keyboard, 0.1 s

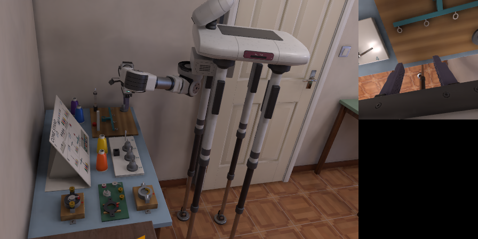R -215 839 1614, 0 100 -1, -29 1 96, 56. Base. Camera 998, 5 49 87, 99 -11 0

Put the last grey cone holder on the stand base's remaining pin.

> a4 w24
